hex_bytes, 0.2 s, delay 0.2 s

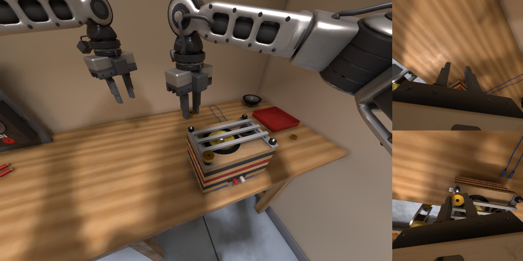R -15 204 326, 0 100 0, 73 0 68, 28. L -230 189 395, 0 100 0, 56 0 83, 34. Base. Head 0 40. Camera 1304, 0 64 77, 100 0 0

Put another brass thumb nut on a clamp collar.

8008038C3800800800FFF800800800800800800B11800800800800800
